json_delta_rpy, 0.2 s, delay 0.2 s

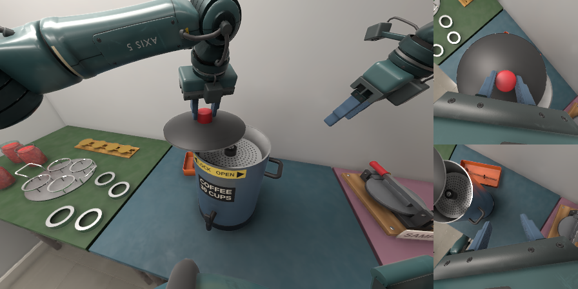R 377 -350 392, 39 12 -91, 30 -95 1, 62. L 485 -47 376, 41 8 -91, 19 -98 0, 40. Base. Head -10 36. Camera 116 -15 544, 79 -14 -59, -17 -98 0

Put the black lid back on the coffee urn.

{"left": {"position": {"x": -11.1, "y": -25.1, "z": -1.2}, "grip": 0.27}}
